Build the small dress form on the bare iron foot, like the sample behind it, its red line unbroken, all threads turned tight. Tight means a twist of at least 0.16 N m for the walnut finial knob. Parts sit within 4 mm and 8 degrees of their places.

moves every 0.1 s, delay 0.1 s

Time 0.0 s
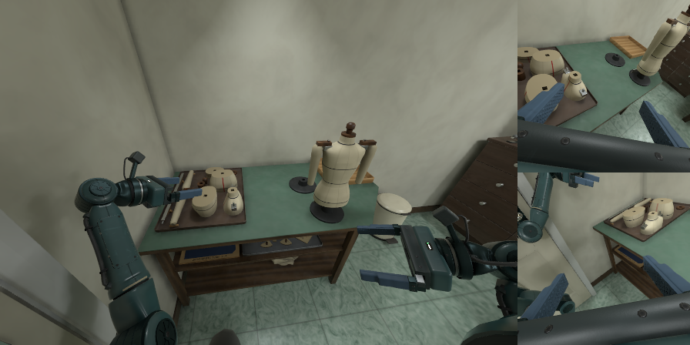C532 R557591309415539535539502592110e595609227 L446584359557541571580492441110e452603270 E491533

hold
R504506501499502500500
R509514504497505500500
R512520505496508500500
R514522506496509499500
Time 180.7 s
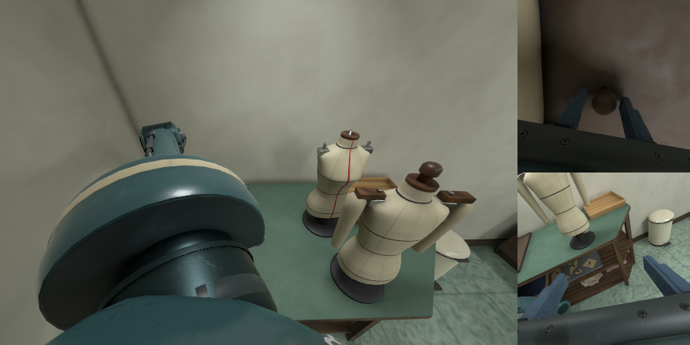C536 R603601196515542589598509480110e527608140 L418659394500600500600500503048e441550347 E561537

L500500500500500500460
L500500500500500500466
hold
hold
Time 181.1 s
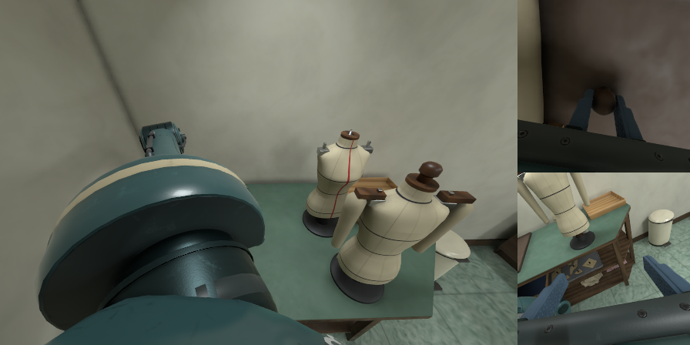C536 R603601196515542589598509480110e527608140 L418659394500600500600500503030e441550347 E561537

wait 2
L500489500
L501478500
L506473504499498500500
L512473507498494501500
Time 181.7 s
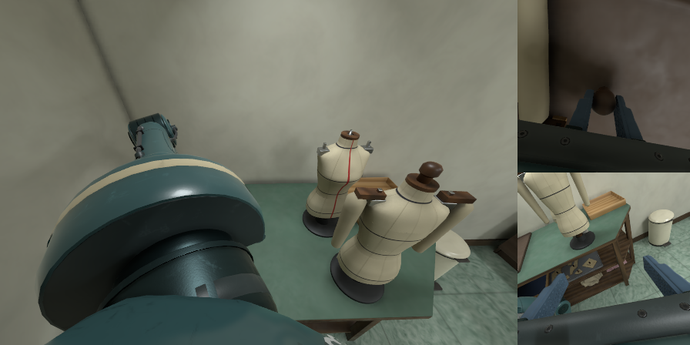C536 R603601196515542589598509480110e528608140 L418652394500600500600500504030e438545346 E561537

L519469511498491502500
L524463513499490502500
L526460513499489502500
L529459513498489502500
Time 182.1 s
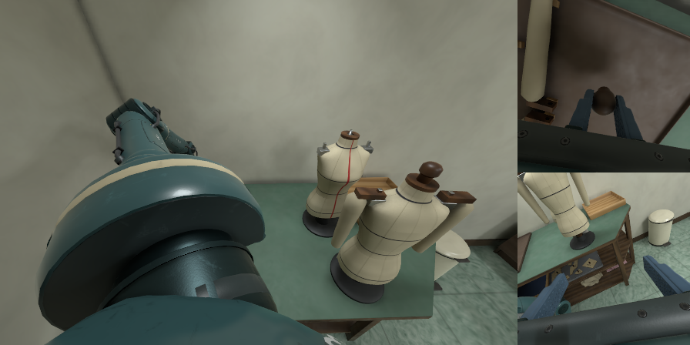C536 R603601196515542589598509480110e527608140 L428637399498600497599503517030e433536342 E561537

L531459512498489501500
L532460511499489501500
L534461510500490501500
L535462509500490501500
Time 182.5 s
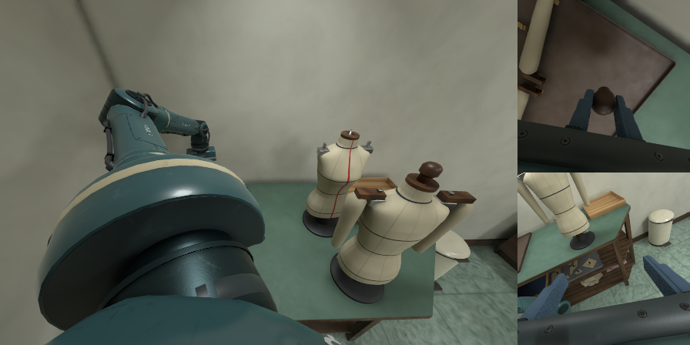C536 R603601196515542589598509480110e528608140 L442619405496600495594506533030e432531341 E561537

L536462507499490500500
L537463506499490500500
L539464505500490500500
L540465504500490501500
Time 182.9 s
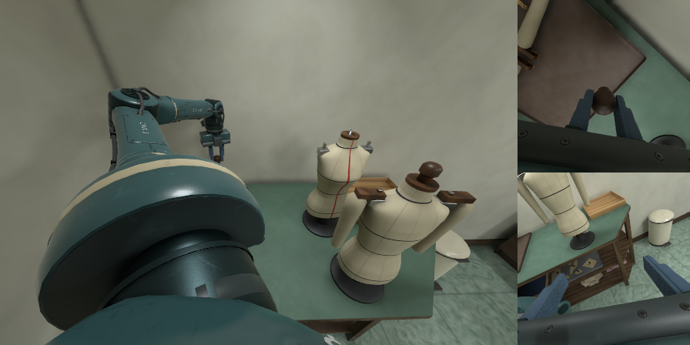C536 R603601196515542589598509480110e528608140 L458602408495600494588507547030e434531342 E561537

L540465502500490501500
L540467501500489500500
L539470500500490500500
L537472499500491500500
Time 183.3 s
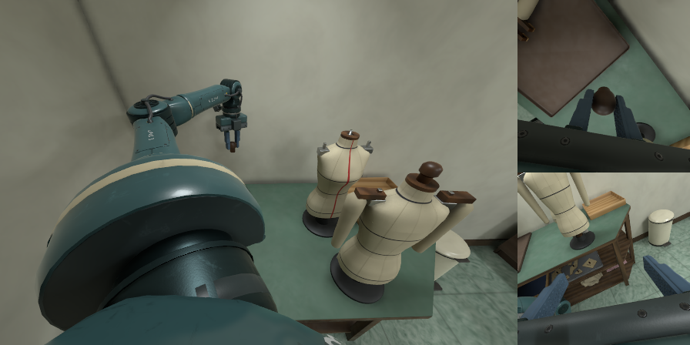C536 R603601196515542589598509480110e527608140 L475586409495600493580508560030e440537347 E561537

L534475498500491500500
L532479498500492500500e528511510
L528482498500493500500e521497508
L525484497500494500500e515489506
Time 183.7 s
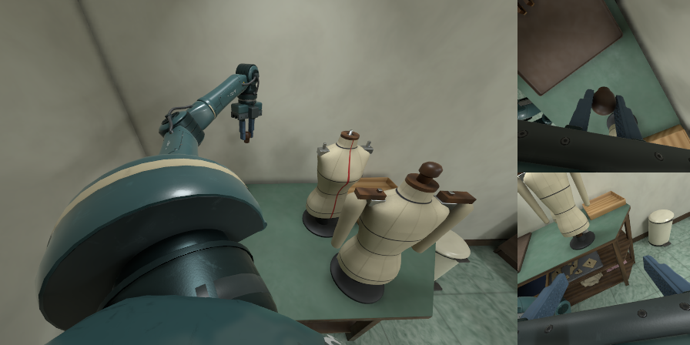C536 R603601196515542589598509480110e527609140 L490576408496600493571508570030e452546352 E561537

Re499500500 L525484497500494500500e514486504
Re500502500 L528484496501493500500e516485504
L534480494501491499500e519482503
L541476492501489499500e527479505
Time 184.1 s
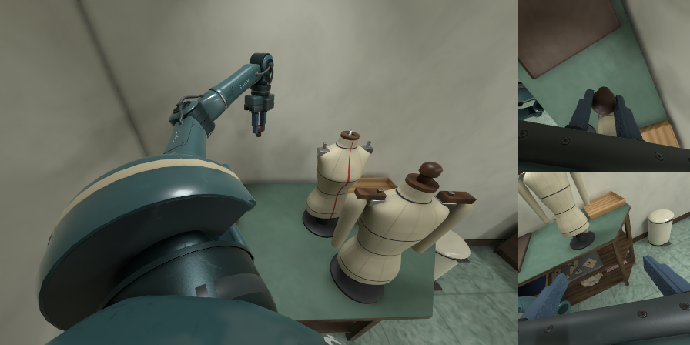C536 R603601196515542589597509480110e527608140 L502568407496600493563508577030e459540354 E561537

L544474491501488500500e531478503
L546476489501487500500e532479501
L546478487501486500500e534481500
L546479486501486500500e534484497
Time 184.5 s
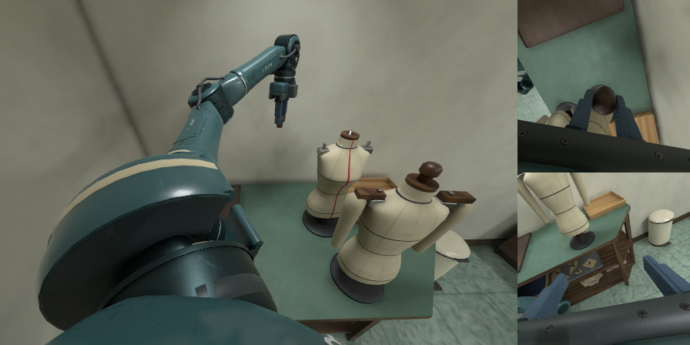C536 R603601196515542589598509480110e527609140 L521557402497600494547507588030e472531355 E561537

L547481485502485499500e534485496
L547483484502485499500e535484494
L546485482501484500500e535484490
L546486481502482500500e536485488
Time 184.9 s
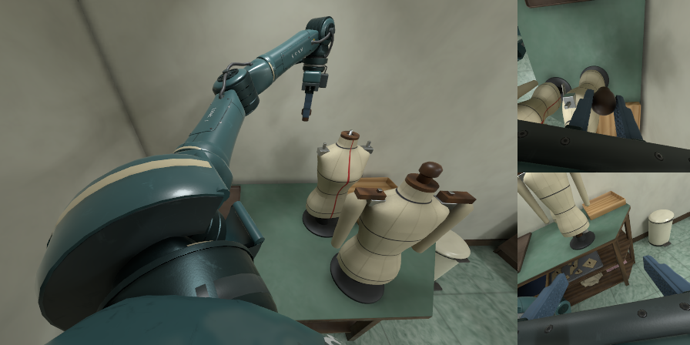C536 R603601196515542589598509480110e527609140 L542549395499600496525505597030e488524353 E561537

L545489481502482499500
L543491480502483499500
L543494478502486500500
L543497477502489500500
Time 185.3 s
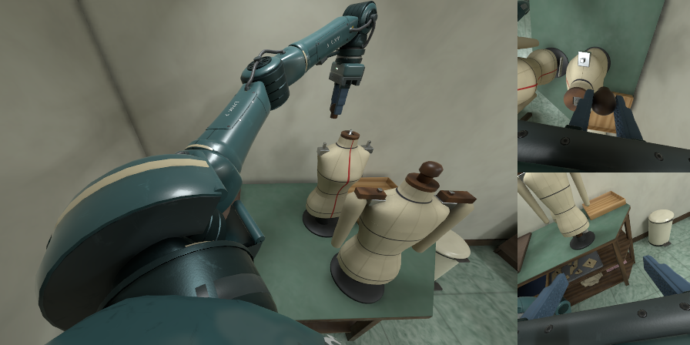C536 R603601196515542589598509480110e528609140 L562544387500600498498502600030e504518348 E561537

L536502480501494500500
L525505485
L512504492
L504502497
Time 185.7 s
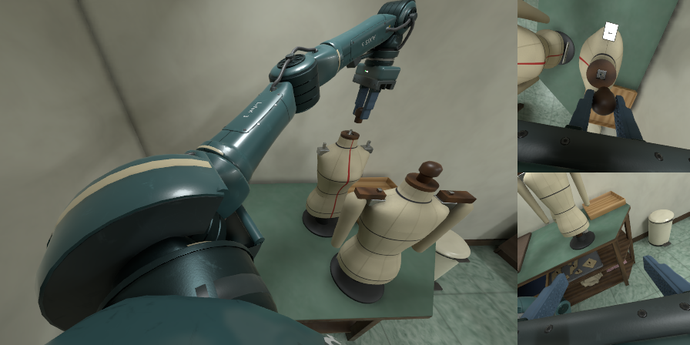C536 R603601196515542589598509480110e527609140 L576545379499600500491500600030e517517340 E561537

hold
hold
L491501498
L483504495
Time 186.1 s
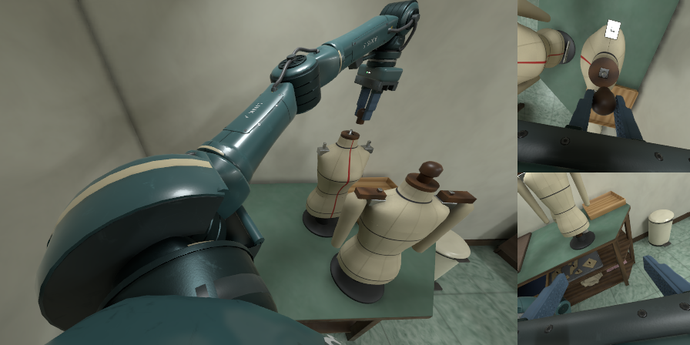C536 R603601196515542589598509480110e527609140 L576545378500600500491500600030e517517340 E561537

L485507496
L493509498499500500500
L499510499
L500509499
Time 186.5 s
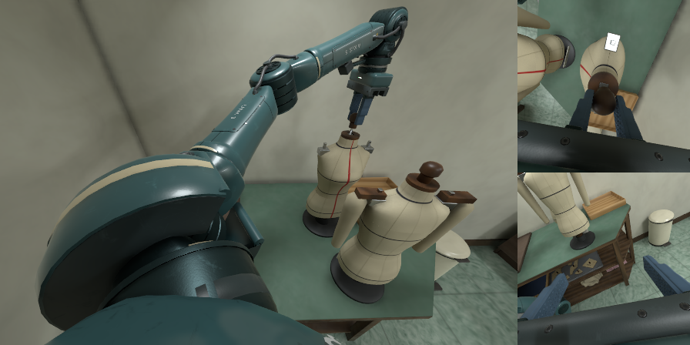C536 R603601196515542589598509480110e528609140 L571549377500600499491501600030e508520347 E561537

L500508500
L500508500
L500505500
hold
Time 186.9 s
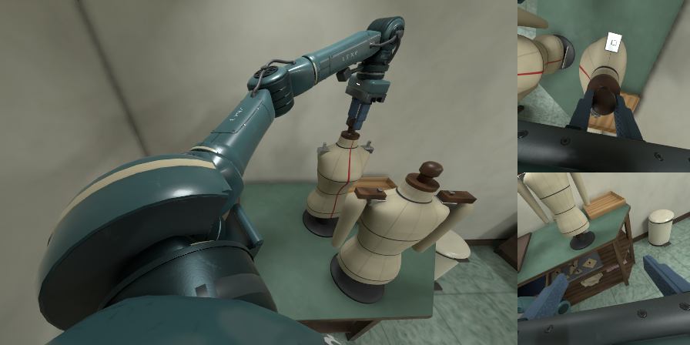C536 R603601196515542589598509480110e528609140 L571552376500600499491501600030e506522348 E561537

hold
L500502501500523500500
L500502500500546500500
L500502500500553500500
L500502501500554500500
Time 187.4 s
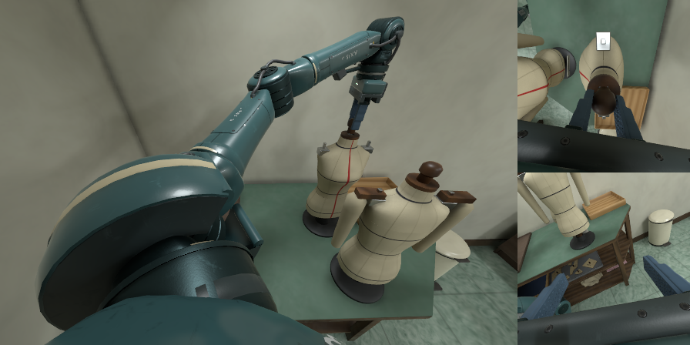C536 R603601196515542589598509480110e528609140 L571552377500600499525501597030e506522348 E561537

L500502501499555500500
L501502500500555500500
L501502500500555500500
L500502501499555500500
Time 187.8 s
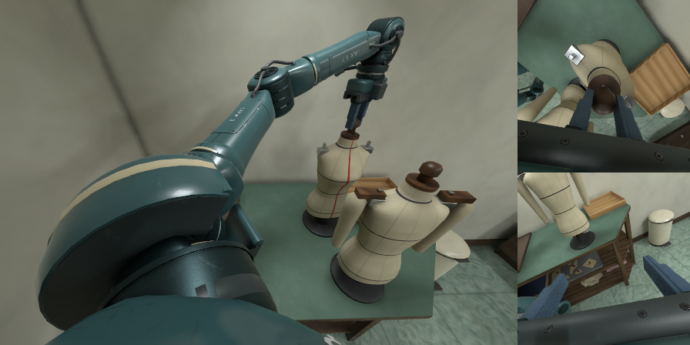C536 R603601196515542589598509480110e528609140 L571552376500600500588501548030e507522348 E561537

L500502501499555499500
L500502500499555499500
L501502500500555500500
L501502500500554500500
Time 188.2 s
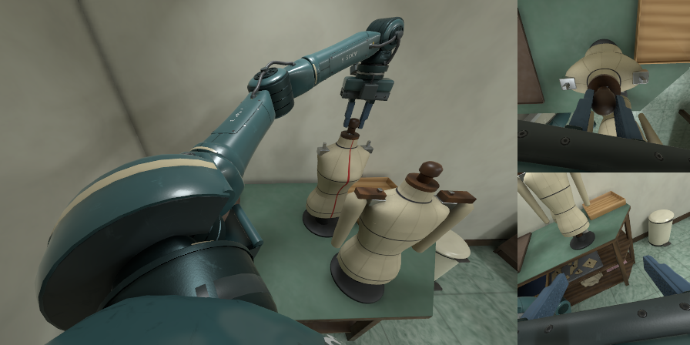C536 R603601196515542589598509480110e528609140 L571552377500600499594500467030e507522348 E561537

L500502500499554499500
L500502501499555499500
L501502500499555500500
L501502500499555500500
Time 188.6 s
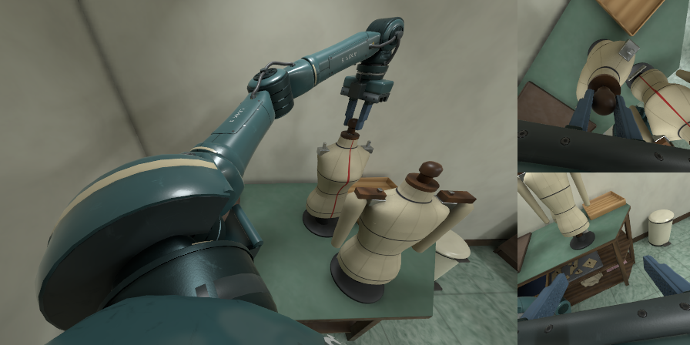C536 R604601196515542589598509480110e528609140 L571552377500600500540500408030e507523348 E561537

L500502500499555499500
L500502500499555499500
L501502500499555500500
L501502500499555500500
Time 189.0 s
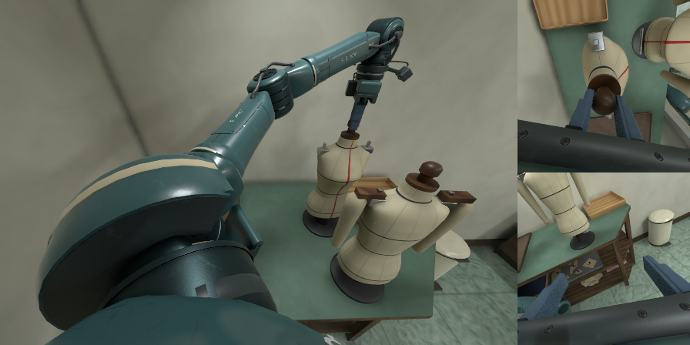C536 R604601196515542589598509480110e528609140 L571552377500600500459500409030e506523348 E561537

L500502500499555500500
L500502500499555500500
L500502500499555500500
L500501500500555500500
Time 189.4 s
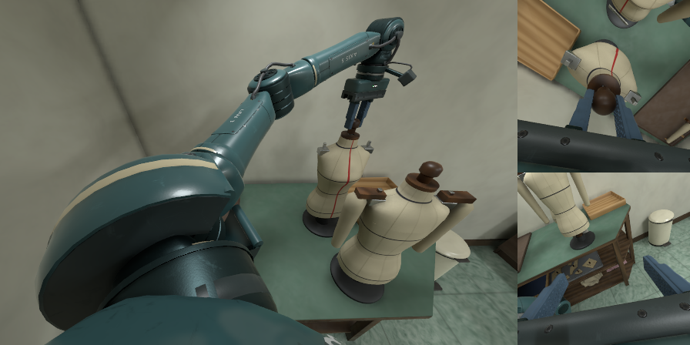C536 R604601196515542589598509480110e528609140 L571552377500600500405500469030e507523348 E561537

L500501500500555500500
L500501500499554500500
L501501500500554500500
L501501500500550500500
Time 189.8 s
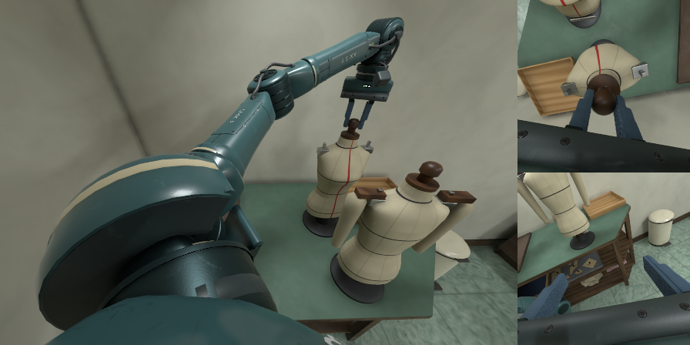C536 R603601196515542589598509480110e528609140 L571552377500600499413500549030e507523348 E561537

L500501500499531500500
L500501500500511500500
hold
hold
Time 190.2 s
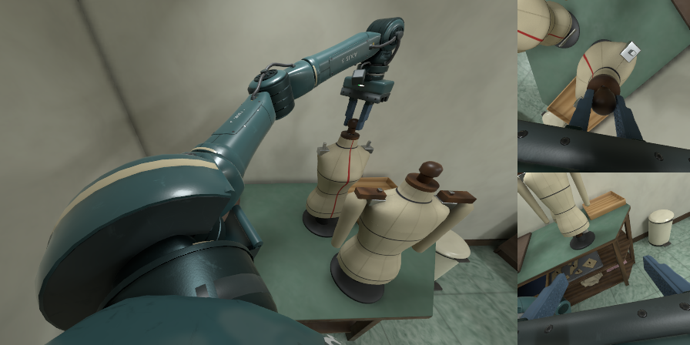C536 R603601196515542589598509480110e528609140 L571552377500600500446500584030e507523348 E561537

L500501500499500500511
hold
hold
hold
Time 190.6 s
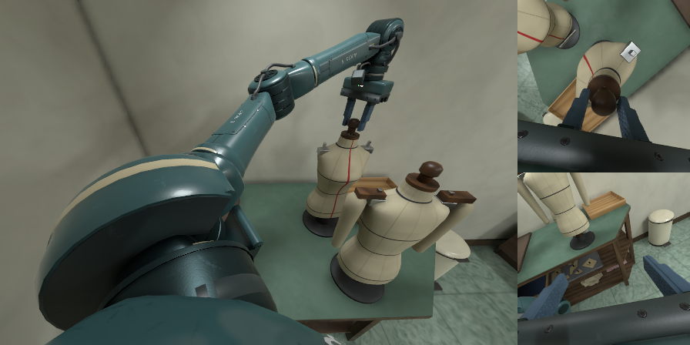C536 R603601196515542589598509480110e528609140 L571553376500600499446501584041e507523348 E561537

L500500500500496500500
L500500500501476500500
L500500500501456500500e499496501
L500500500500448500500
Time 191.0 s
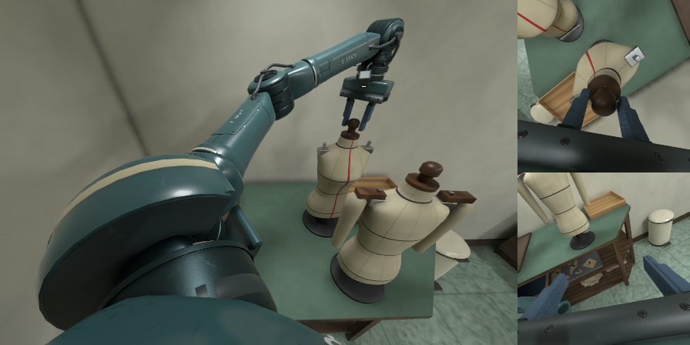C536 R603601196515542589598509480110e528609140 L571553376500600500427500568041e507523348 E561537

L500500500500446500500
L500500500500446500500
L500500500500446500500
L500500500500445500500
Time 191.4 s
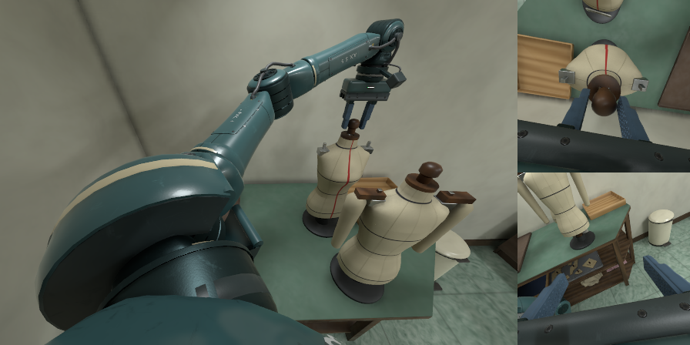C536 R603601196515542589598509480110e527609140 L571553377500600500400500493041e506523348 E561537

L500500500500445500500
L500500500500446500500
L500500500500446500500
L500500500500446500500
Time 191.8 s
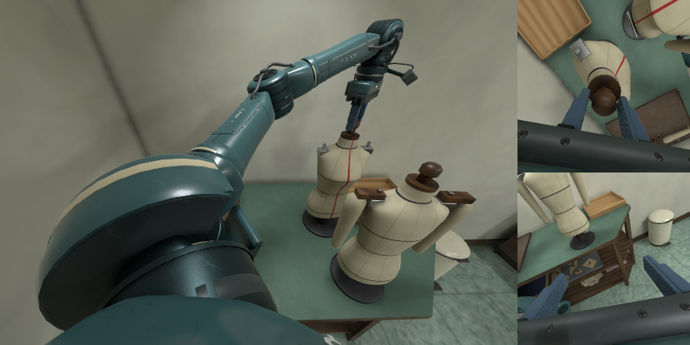C536 R603601196515542589598509480110e527609140 L571553377500600499438499421041e506523348 E561537

L500500500500446500500
L500500500500446500500
L500500500500446500500
L500500500500445501500
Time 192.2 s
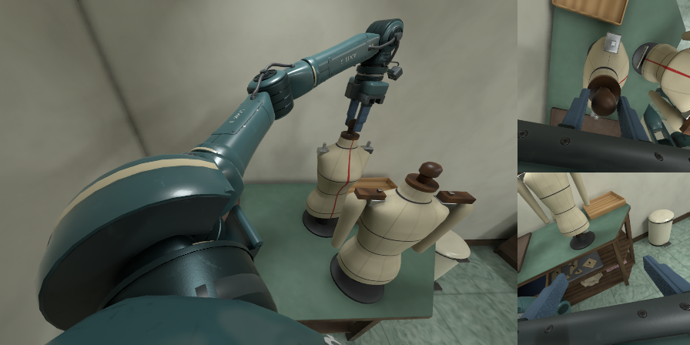C536 R603601196515542589598509480110e527609140 L571553377500600499517499401041e506523348 E561537

L500500500500445501500
L500500500500446500500e498497500
L500500500500446500500
L500500500500446500500
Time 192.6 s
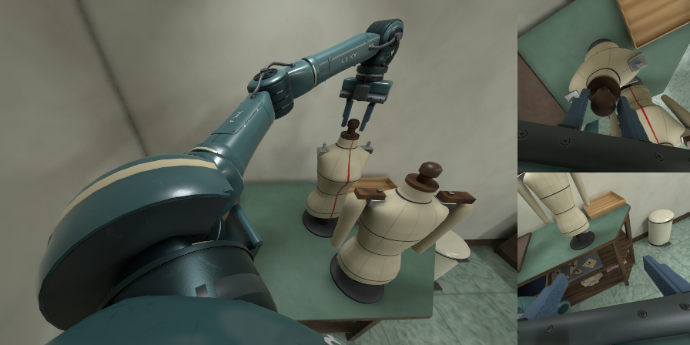C536 R603601196515542589598509480110e527609140 L571553377500600499584500446041e506523348 E561537

L500500500500446500500
L500500500500446500500
L500500500500446501500
L500500500500446501500
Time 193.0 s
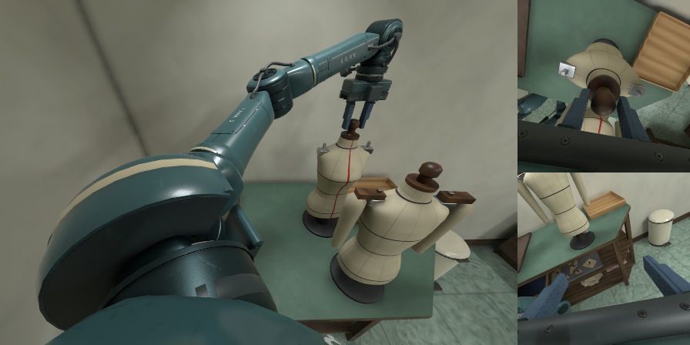C536 R603601196515542589598509480110e527609140 L571553377500600499597500526041e506523348 E561537

L500500500500445501500
L500500500500445500500
L500500500500446500500
L500500500500446500500
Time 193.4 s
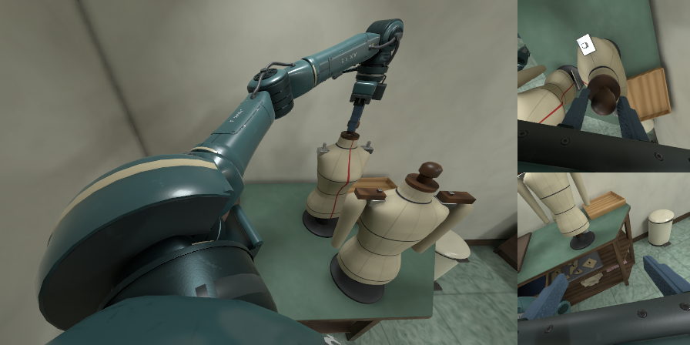C536 R603601196515542589598509480110e527609140 L571553377500600499545501589041e506523348 E561537

L500500500500450501500
L500500500500469501500
L500500500500489500500
hold
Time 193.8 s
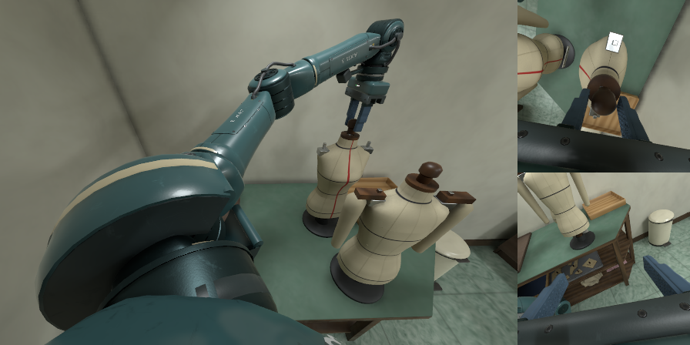C536 R603601196515542589598509480110e527609140 L571553377499600499488501599041e507523348 E561537

L500500500500500500460
hold
hold
hold
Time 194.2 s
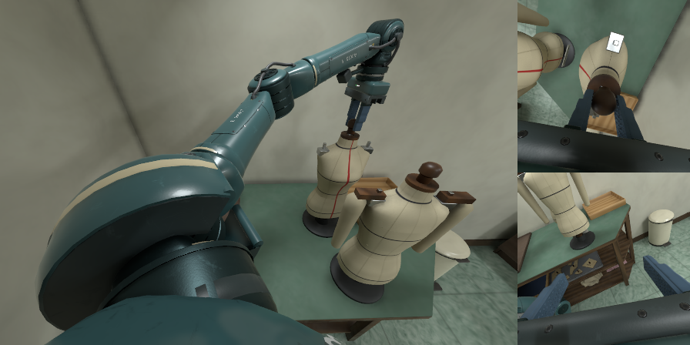C536 R603601196515542589598509480110e527609140 L571553377500600499488501599031e507523348 E561537

L499500500500504500500
L500500500500524500500
L500500500500544500500
L500500500500552500500
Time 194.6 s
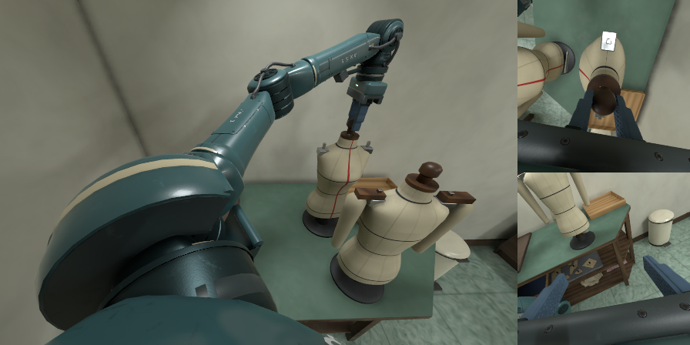C536 R603601196515542589598509480110e527609140 L571553377500600499513501599030e507523348 E561537

L500500500500554499500
L500500500500555499500
L500500500500555500500
L500500500500554500500
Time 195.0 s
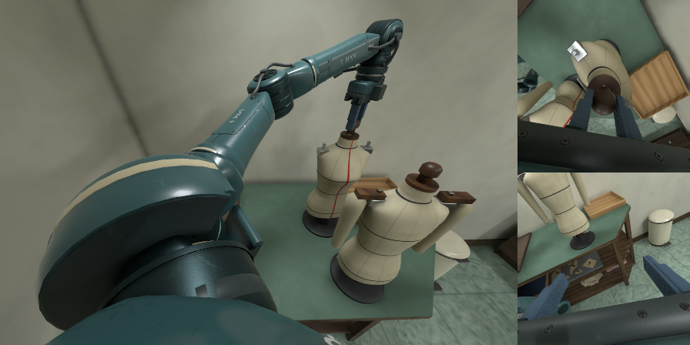C536 R603601196515542589598509480110e527609140 L571553377500600499582501558030e506523348 E561537

L500500500500554500500
L500500500500554499500
L500500500500554499500
L501500500500555500500
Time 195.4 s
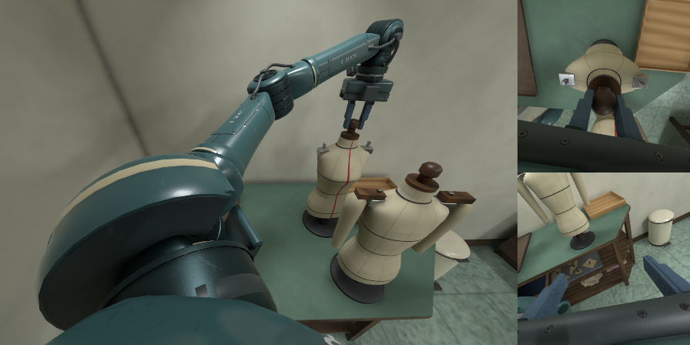C536 R603601196515542589598509480110e527609140 L571553377500600499598500479030e506523348 E561537

L501500500500555500500
L500500500500554499500
L500500500499554499500
L500500500499555499500
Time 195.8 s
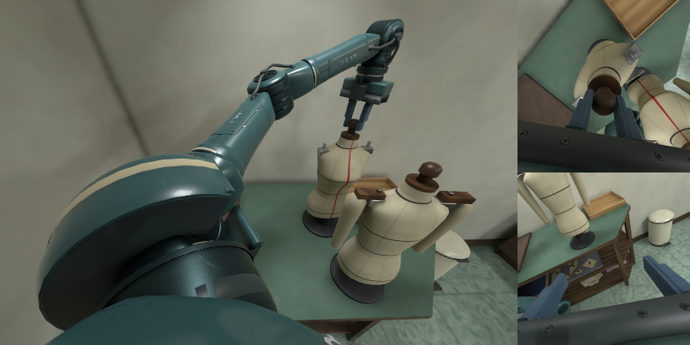C536 R603601196515542589598509480110e527609140 L571553377499600500550500413030e506524348 E561537

L501500500499555499500
L500500500499554500500
L500500499500554500500
L500500499499554500500
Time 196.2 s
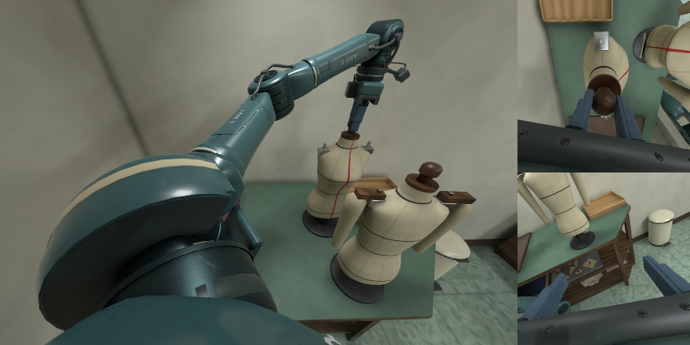C536 R603601196515542589598509480110e527609140 L571553377499600500469500405030e507524348 E561537

L500500500499554500500
L500500500499555500500
L500499500499555500500
L500499499499554500500
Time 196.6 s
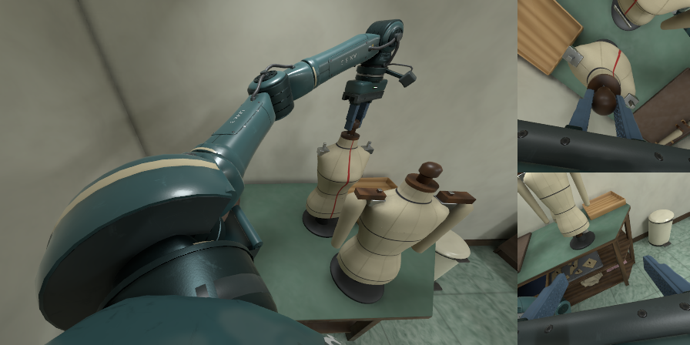C536 R603601196515542589598509480110e527609140 L571553377500600500409499459030e507524348 E561537

L500499499500554500500
L500499499500554500500
L500499500499554500500
L500499500499555500500
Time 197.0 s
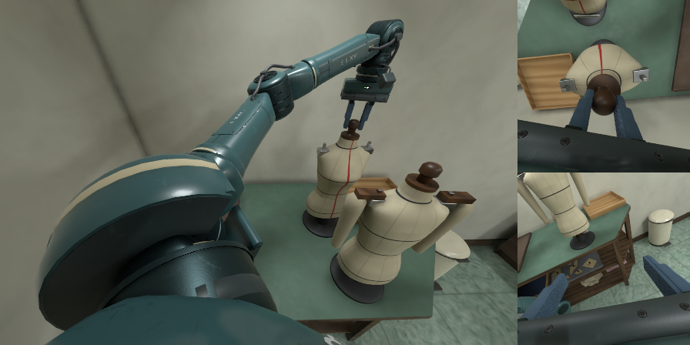C536 R603601196515542589598509480110e527609140 L571553377500600500408500539030e507524348 E561537

L500499499500551500500
L500499499500531500500
L500499500500511500500
hold
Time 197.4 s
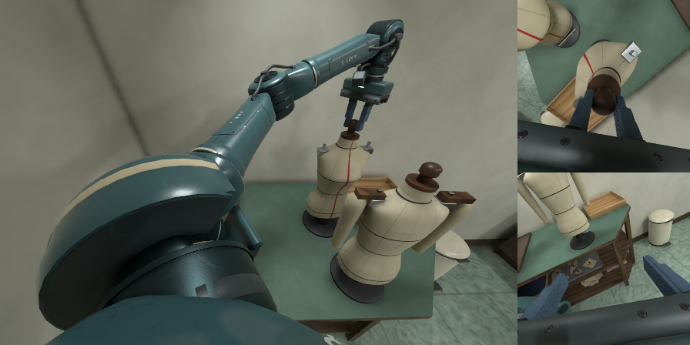C536 R603601196515542589598509480110e527609140 L571553377499600499446500584030e507524348 E561537

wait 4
L499498500
hold
hold
hold
